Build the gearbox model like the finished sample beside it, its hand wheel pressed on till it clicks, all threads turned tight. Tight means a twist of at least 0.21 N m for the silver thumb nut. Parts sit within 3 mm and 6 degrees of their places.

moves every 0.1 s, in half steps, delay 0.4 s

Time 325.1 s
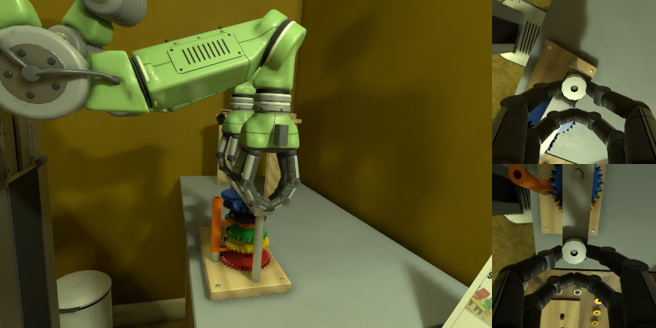C511 R508538364500600500597500523020t518483645i518519645m482504641r482495641e439493337 L496538421500600500580500560020t518518645i518482645m482496640r482505640e424497434

R494496503501536498500 L491498499500536500500
R495498504500536500500 L490498501502536501500
R495498504500536500500e500496500 L490498501502536501500e493494500
R495496504501536498500 L490498501500536500500
R495498504501536498500 L490498501500536500500
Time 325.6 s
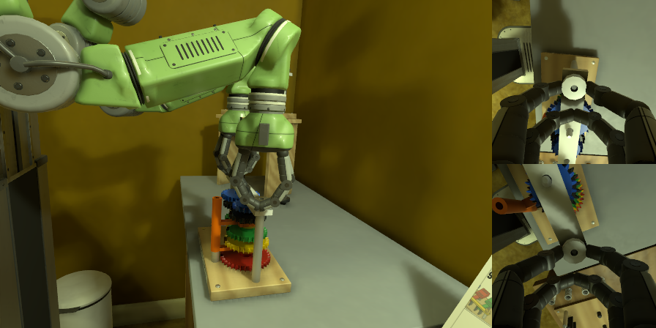C511 R506538364500600500598500482020t518483645i518519645m482504641r482495641e436491335 L495538421500600500597500523020t519518645i518482645m482496640r482505640e422497434

R495498504500536500500 L490498501500536500500
R495496504500538500500 L492498502502538501500
R494496506501538498500e508538502 L491498504502538501500e493492500
R497498505501536498500e508542502 L491498504500538500500e493488500
R497496505500536500500 L491498504500536500500
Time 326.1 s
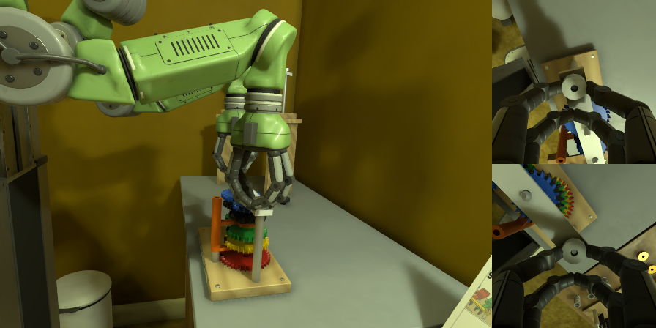C511 R505538365500600500587500451020t518483645i518519645m482504641r482495641e435490335 L493538420500600499599500490020t519518645i518482645m482496640r482505640e421498434

R497496505500536500500 L493498505500536500500
R497498505500528500500 L493498505500528500500
R498498503500518500500 L495498504503518499500
R499496502500514500500 L496498502503514499500
R498500499500498500500 L497500501500498500500
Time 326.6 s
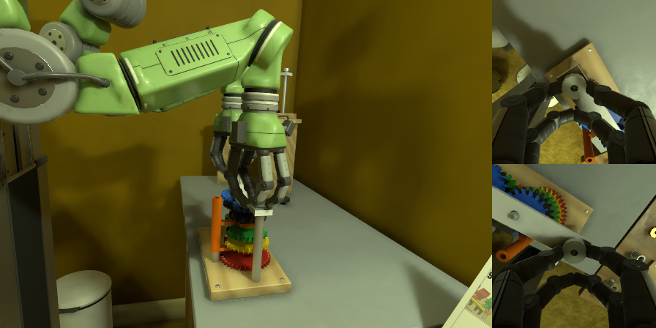C511 R503538366500600500566500425020t517483645i518519645m482504641r482495641e436494335 L492538421500600499591500458020t520518645i518482645m482496640r482505640e419497434

R500500500 L500500500
hold
hold
hold
R498498503500516500500i499447459m500462468e500502500 Lt498461475i501553458m500537469r500462469
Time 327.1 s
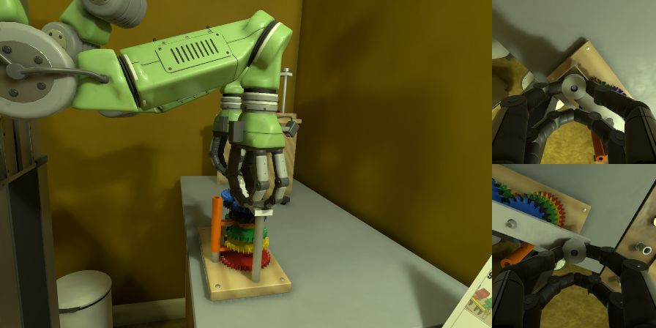C511 R503538366500600500562500422020t517483645i518519645m482504641r482495641e436493335 L491538421500600500588500453020t520518645i518482645m482496640r482505640e419498434

R498496503501530498500i499447459e501504498 Li501553458
R497496505501536498500i499447459e503506499 Li501553458
R497496505500536500500i498447460e504504500 Li502553458
R498496503500528500500i498447459 Li502553458
R499496502500520500500i498447459 Li502553458
R499496502500516500500i498447459 L497498501i502553458
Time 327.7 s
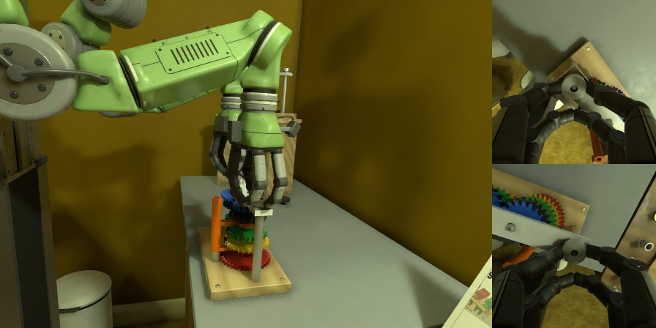C511 R503538366500600500554500416020t517483645i518519645m482504641r482495641e436494334 L491538421500600500588500453020t519518645i518482645m482496640r482505640e419498434

R498500499500496500500t503539475i498447459 L497500501500500500500i502553458
Ri498447459 Li502553458
Ri498447459 Li502553458
Rt501538475i498447459 Li502553458
Ri498447459 Li502553458
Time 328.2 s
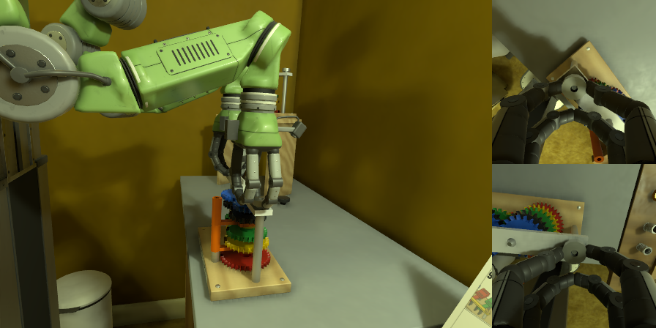C511 R503538367500600500535500406020t517483645i518519645m482504641r482495641e436494334 L491538421500600500588500453020t519518645i518482645m482496640r482505640e419498434

Ri498447459 L497500501500506500500i502553458
Ri498447459 L497500501500512500500i502553458
Ri498447459 L496500502500516500500i502553458
Ri498447459 L495500501500518500500i502553458
Ri498447459 L497500501500516500500i502553458
Ri497447459 L497500501i502553458
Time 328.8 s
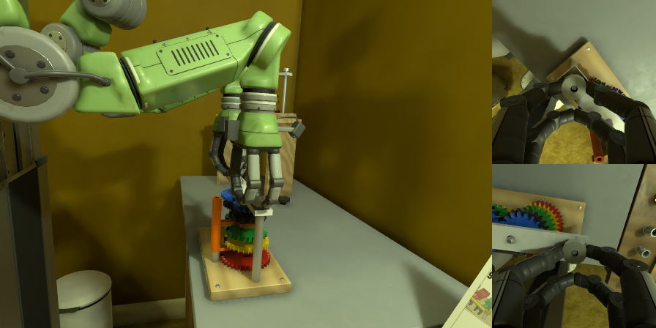C511 R503538367500600500540500408020t518483645i518519645m482504641r482495641e436494334 L491538421500600500588500452020t519518645i518482645m482496640r482505640e419498434

Ri497447459 Li502553458
Ri497447459 Li502553458
Ri497447458 Li502553458
R497498501t501523489i498465482m500476485r500524485 L497498501t499476489i502535482m500523486r500476486
R497496501t500502499i500496499m500497499r500503499 Lt500498499i500504499m500503499r500497499
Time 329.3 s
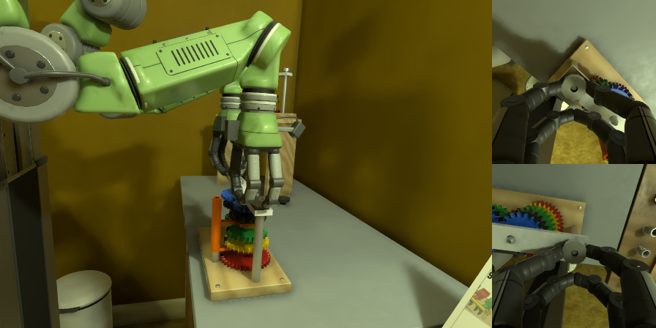C511 R503538367500600500540500408021t518483645i518519646m482504641r482495641e436494334 L491538421500600500583500444021t519518645i518482646m482496641r482505641e419498434

Rt500499500i500500501m500501500r500499500e502506501 L497496501t500501500i500499500m500499500r500501500
R497496501t500499500i500501500 Lt500501500i500499500
R503484502501496498500t500499499i500501499m500501499r500499499 L502488501500496500500t500501499i500499499m500499499r500501499
R512464503501486498500t500498500i500501499m500501500r500499500e516494509 L510470506500482500500t500501500i500498500m500499500r500501500
R528454507502470497500t500493500i500505499m500512502r500488502e532496516 L524464511500462500500t499508500i500492500m500486502r500513502e510480499
R550464513504448493500t501494501i500505501m500515504r500485504e546506524 L536474518498442499500t499514501i500486500m500477504r500522504e534484497
R564478516504434493500i500503501m500515504r500485504e556514528 L543488525497430501500t499516501i500486500m500474504r500525504e540492498
R570484519506428494500m500510503 L547492527499426502500t500509501m500481503r500519503e542492499
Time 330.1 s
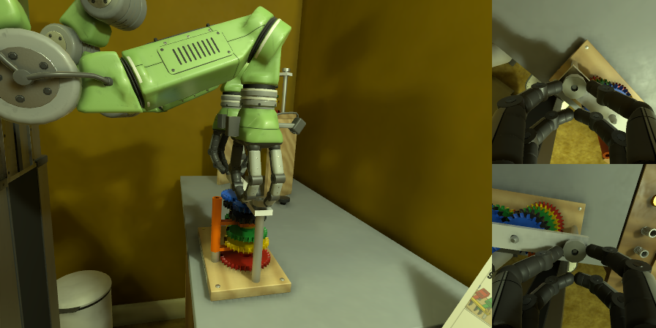C511 R503535367500600500542500409026t518480645i518522646m482507641r482492641e437495335 L491536422500600500584500446027t520521645i518478646m482493641r482508641e419498434

R570490519507428495500m500506502r500495502 L546496529500426500500
R567494516507430495500r500497501e561500522 L545498530498424499500i500498501m500495501r500505501e537496503
R564496514505430496500e559490518 L542498531499424497500e538500506
R559498513505428496500m500501500e561490519 L541498533499426497500r500502500
R554504510504428498500r500499500e560492516 L540502535499426497500m500499500
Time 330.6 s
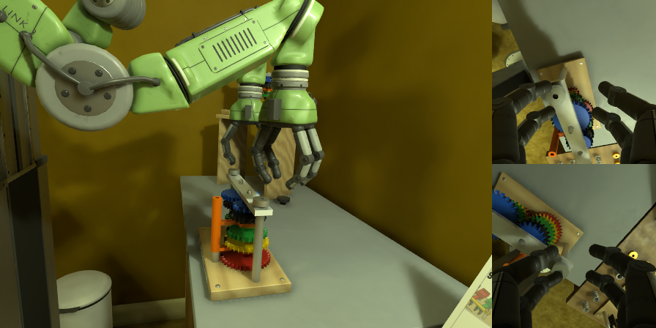C511 R519528372503600506583500444036t519474646i518526647m482524646r482476646e450496341 L502531427499600498600501502057t519537647i518464646m482466646r482534646e428493434

R552508509501428498500m500501500e556486516 L539504536498426496500e518498506
R549510507497428498500 L538506538498426496500e528496512
R545512505496428495500 L536506542498426496500
R541516505496428495500 L532508544499424495500
R536516505496430495500 L530508545501424494500
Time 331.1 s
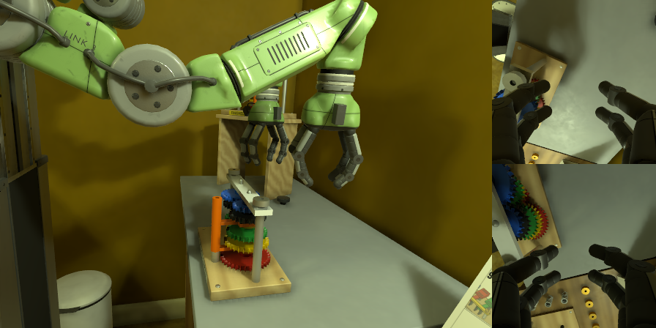C511 R537529376498599511599501514036t519474646i518526647m482526647r482474647e469493347 L515532438503600497570500571059t519537647i518463647m482463647r482537647e440491436

R532516505494430494500 L527512546501426494500
R530518504495428493500 L524514546500426493500
R529522503496428491500 L522516545500426493500
R525522501496430491500 L521516547502426492500
R522524501497430489500 L519518548504428493500
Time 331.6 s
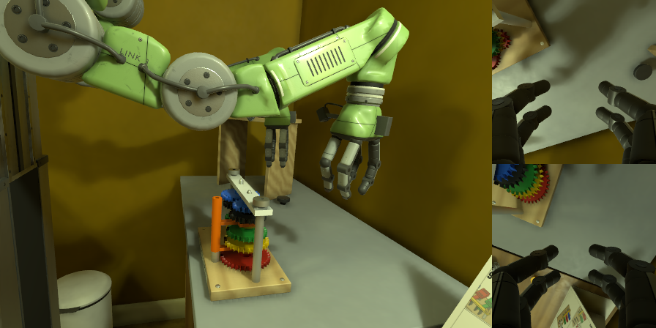C511 R548533377495600505574500567036t519474646i518526647m482526647r482474647e480495351 L524534448507600499514500599059t519537647i518463647m482463647r482538646e445490438

R522526501497430489500 L517520547506426494500
R520526502499434490500 L515520546507426492500
R515528502501440491500 L515522546507426492500
R512530500501450494500 L512524546507426495500
R507530500500464496500 L512524544509426496500
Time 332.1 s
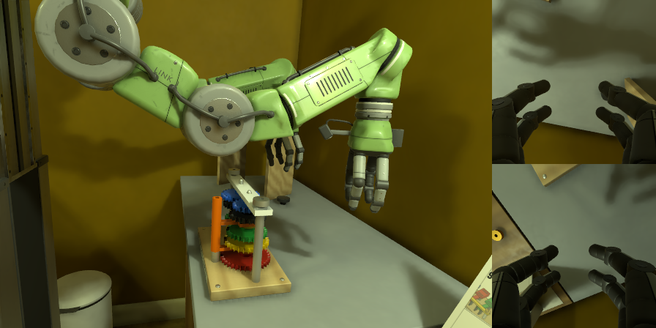C511 R556539377502600500516500599036t519474646i518526647m482526647r482474647e486503354 L530539462511599507448500585059t519537647i518463647m482463647r482538646e448490441

R504524500500478496500 L512526544510426494500
R500512500 L512526544509426496500
L511526541510426499500e551494516
L511528541512426500500e558488520
L512530539510428499500
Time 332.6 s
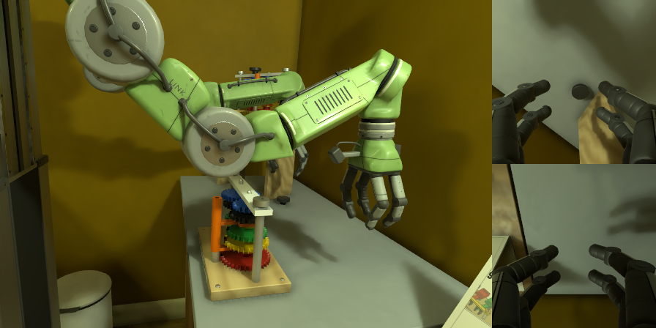C511 R560548378507600502470500595036t519474646i518526647m482526647r482474647e487512353 L535547476505598521403499524059t519537647i518463647m482463647r482538646e457489444

Re503496502 L511530537509430501500e566478526
Re502496501 L508530535508436502500e565484528
L506526529506448501500
R498498499 L505524524504460500500
L500522516503474502500
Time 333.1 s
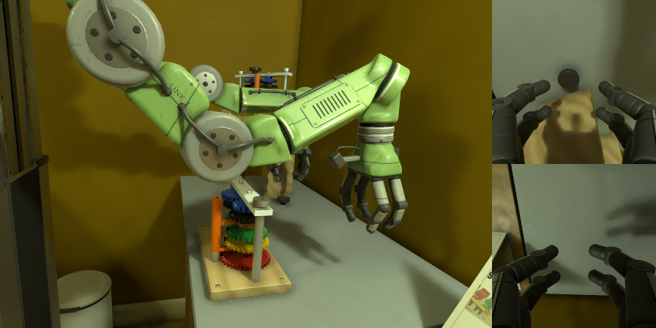C511 R560548378508600503469500595036t519474646i518526647m482526647r482474647e486513353 L538554486489596527407500463059t519537647i518463647m482463647r482538646e469486448

L497514510502486501500
Re503496502 Le501520503
hold
L495500497
hold
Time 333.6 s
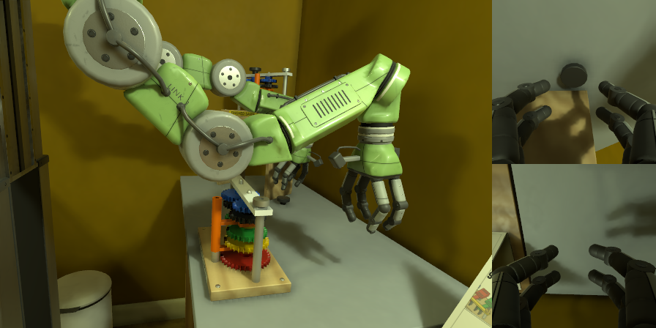C511 R560548378508600502469500595036t519474646i518526647m482526647r482474647e486512353 L539562493475594524429499430059t519537647i518463647m482463647r482538646e484480455

Re498488499 L493510505e502492504
L484528516
L477542519
L477550517
L487540511
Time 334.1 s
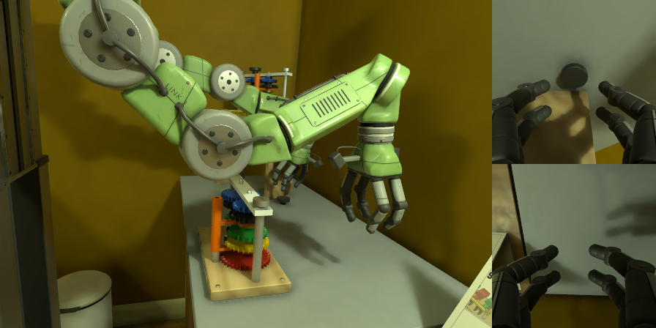C511 R560548378508600503469500595036t519474646i518526647m482526647r482474647e486512353 L539562493476594524429500430059t519537647i518463647m482463647r482538646e483483455

L494528503
L496516500
hold
hold
hold
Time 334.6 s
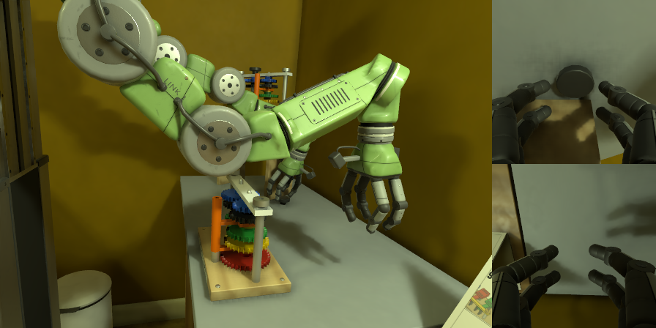C511 R560548378508600502469500595036t519474646i518526647m482526647r482474647e486511353 L535574497476594524429500430059t519537647i518463647m482463647r482538646e483485458

hold
hold
hold
L497496498
hold
hold
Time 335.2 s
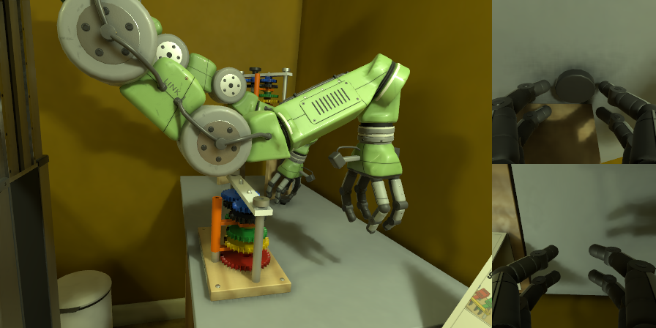C511 R560548378508600502469500595036t519474646i518526647m482526647r482474647e486511353 L535575497476594524429500430059t519537647i518463647m482463647r482538646e483485458

Lt500498500i500502500m500502500r500498500
L495498497501498498500t500492500i500508500m500508500r500492500
Lt500488500i500512500m500512500r500488500
L497498498500500500500t500488500i500512500m500512500r500488500
Lt500491500i500509500m500512500r500488500
Lt500496499i500506498m500503499r500497499
Lt500491497i500516495m500509497r500491497
Lt500484494i500525491m500516493r500485493
Lt500482494i500527491m500518493r500483494
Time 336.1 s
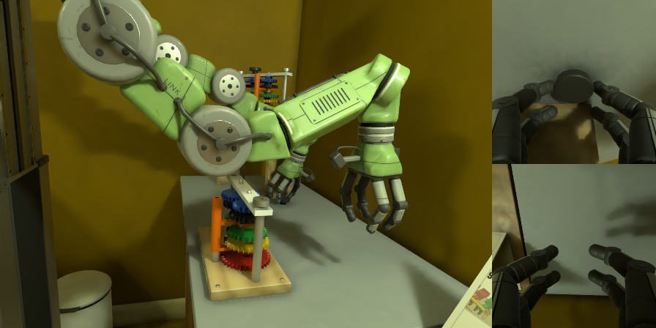C511 R560548378508600503469500595036t519474646i518526647m482526647r482474647e486511353 L535575497476594524429500429043t519528648i518469648m482474647r482526647e483485458

L496496500t500480494i500528491m500514495r500486495
L496492500m500506498r500493498
L495486497500502500500
L493470492500506500500r500497499
L492450482500512500500
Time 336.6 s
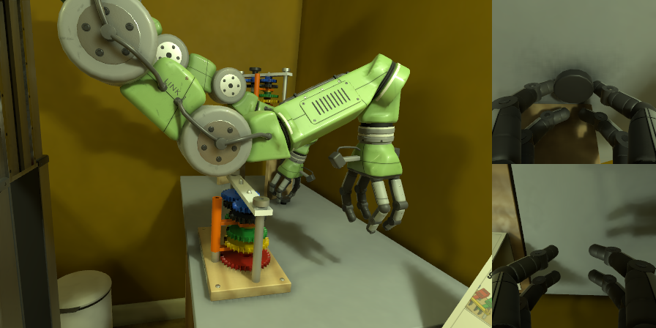C511 R560548378508600502469500595036t519474646i518526647m482526647r482474647e486511353 L535575497476594524429500429041t519528647i518471647m482490641r482511641e483485458

L485440459498528499500
L477438436498546499500
L471438419498558499500
L472438412497562501500e422530448
L472442408497564501500
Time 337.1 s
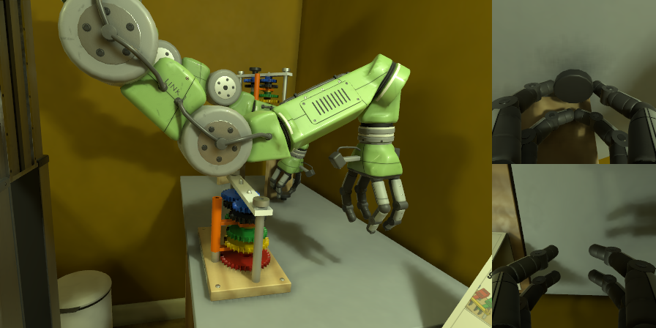C511 R560548378508600502469500595036t519474646i518526647m482526647r482474647e486511353 L535567495478594526424500435041t519527647i518471647m482494640r482507641e475489453

L473446406497566501500
L473448406496568502500
L472448405496568502500
L468450403496566502500
L466452402498566503500
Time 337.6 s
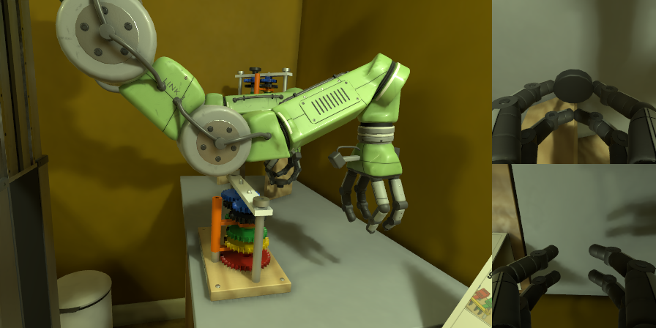C511 R560548378508600503469500595036t519474646i518526647m482526647r482474647e486510353 L529553475494595531402501478041t519527647i518471647m482494640r482507641e456496442

L465456401499566502500
L461458399499566502500
L457464399500564500500
L452468399500562500500e455506495
L450474402501560498500
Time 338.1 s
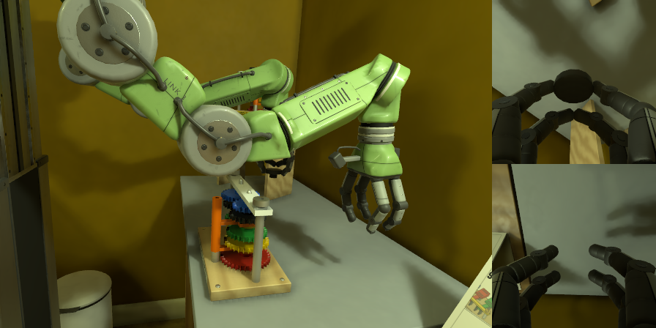C511 R560548378508600503469500595036t519474646i518526647m482526647r482474647e486510353 L522539450512595528408501539041t519527647i518471647m482494640r482507641e439497434

L450478407501556498500
L455486418501548498500
L460496433501540498500
L471504453500528500500
L482510471500518500500
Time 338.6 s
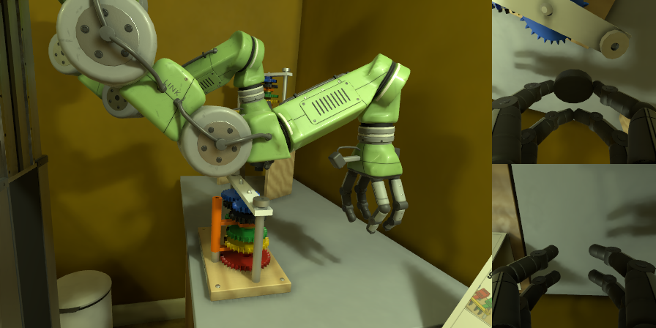C511 R560548378508600503469500595036t519474646i518526647m482526647r482474647e486511353 L511529423527595517445501583041t519527647i518471647m482494640r482507641e425498432

L490510485
hold
hold
hold
hold
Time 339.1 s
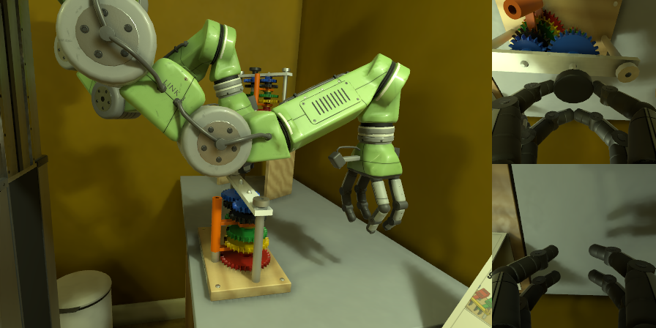C511 R560548378508600503469500595036t519474646i518526647m482526647r482474647e486511353 L502528407533594509474500597041t519527647i518471647m482494640r482507641e418499434

L498500499
L500502500
hold
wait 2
L496500500
L495504501
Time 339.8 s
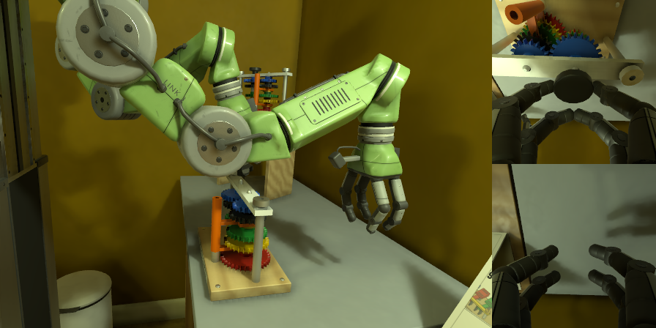C511 R560548378508600503469500595036t519474646i518526647m482526647r482474647e486511353 L502529407533594509475500597041t519527647i518471647m482494640r482507641e418499434

L496508502
L497510501
L498510499
L498510499
L497510501
L497508501
L497508501
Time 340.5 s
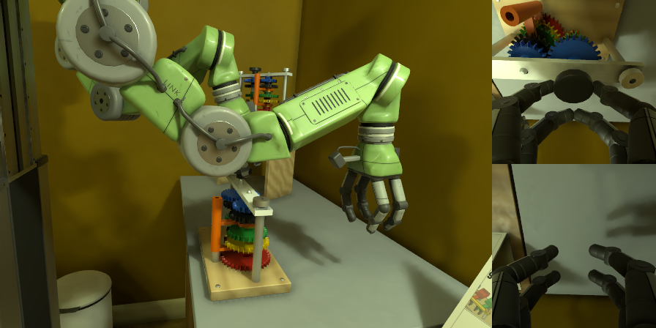C511 R560548378508600503469500595036t519474646i518526647m482526647r482474647e486511353 L502531407533594509475500597041t519527647i518471647m482494640r482507641e417500435

hold
hold
hold
Lt499476491i501534487m500509496r500491496
L498502499500498500500t499463482i500551472m500525484r500475484
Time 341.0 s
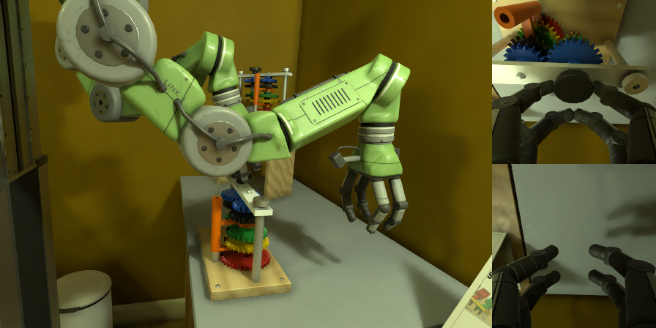C511 R560548378508600503469500595036t519474646i518526647m482526647r482474647e486511353 L502534407533594509475500597041t519527647i518471647m482494640r482507641e417501435

Lt500454473i500561458m500535472r500465472
Lt500454473i500561457m500534472r500465472
L498504499t500453472i500562455m500535471r500465471
L498508499500502500500
L498510499
L498514499
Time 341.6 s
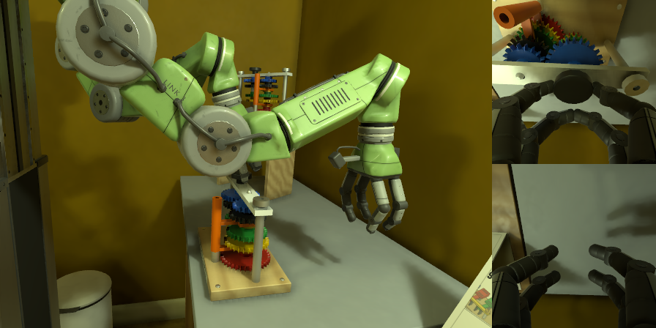C511 R560548378508600503469500595036t519474646i518526647m482526647r482474647e486511353 L502534407533594509474500597039t518526646i518471646m482496639r482505640e417501435

L498516499500500500500
L498518499t501454473i500562457
hold
hold
hold
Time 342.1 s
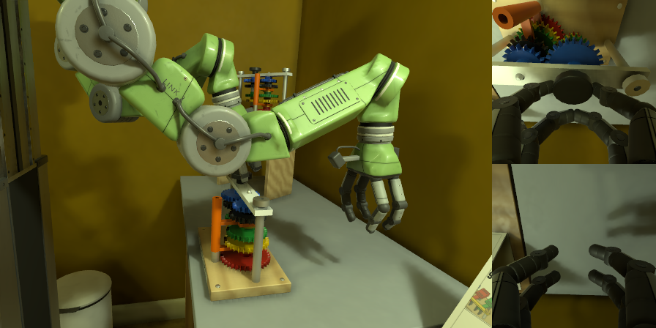C511 R560548378508600502469500595036t519474646i518526647m482526647r482474647e486511353 L502534407533594508475501597039t517526646i518471646m482496639r482505640e417501435

L497524498
L497532498
L496534500
L496534500
hold
hold
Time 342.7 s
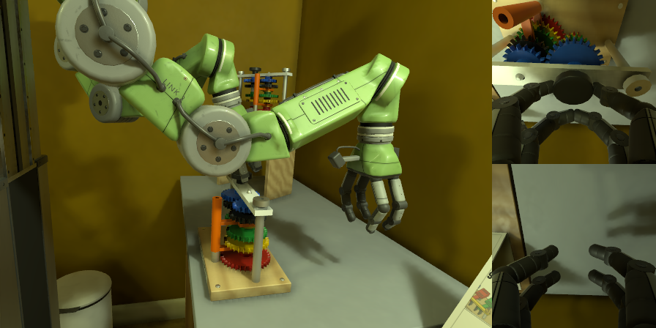C511 R560548378508600502469500595036t519474646i518526647m482526647r482474647e486511353 L502534407533594508475501597039t518527645i518471646m482496639r482505640e417501435

hold
L496522500
L496512500
L497504501
L496498500
L496496500
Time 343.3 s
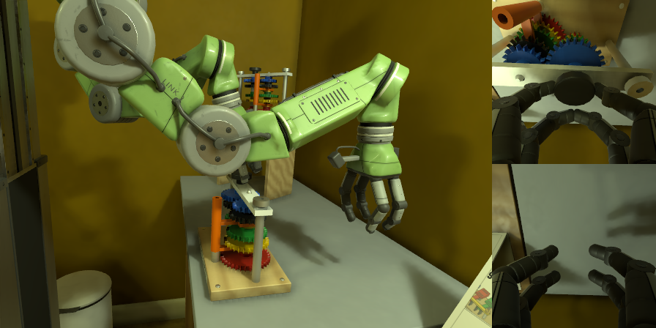C511 R560548378508600503469500595036t519474646i518526647m482526647r482474647e486511353 L502535407533594508475501597039t518528645i518473645m482496639r482505640e417501435

L496494500
hold
hold
hold
L496494500t500473491i500536485m500520488r500480488
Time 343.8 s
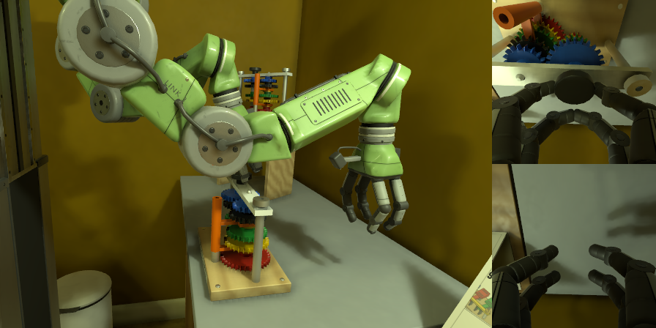C511 R560548378508600503469500595036t519474646i518526647m482526647r482474647e486511353 L502534407533594508475500597039t518528645i518473645m482496639r482505640e417501435

L496492500t500499500i500501500m500501500r500499500
L496492500t500501500i500499500m500499500r500501500
L496488502t500502500
L491468516498498503500t500502499i500500499m500499499r500501499
L485450538499496506500t500503500i500499500m500499500r500501500
L476444565499494509500t500509501i500494500m500485504r500515504e490474501
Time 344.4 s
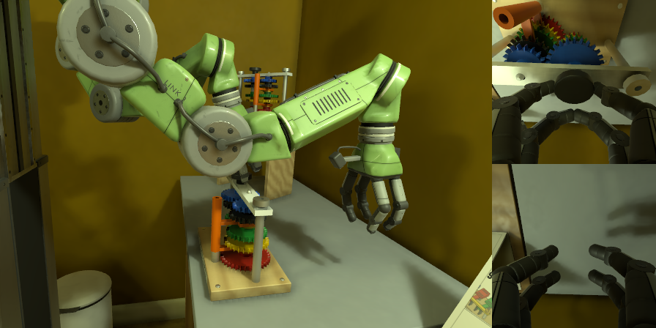C511 R560548378508600503469500595036t519474646i518526647m482526647r482474647e486511353 L502534407533594508475500597042t518529646i518470646m482495640r482507641e416501435

L470446584498492511500t500507501i500495500m500476505r500523505e488484500
L471452587498494508500t500504501m500476505r500522505e489492498
L474462577500496504500t500499501m500484503r500515503e490494497
L479472560501496503500i500500501m500491501r500508501e492492498
L487480543m500496501e498494496
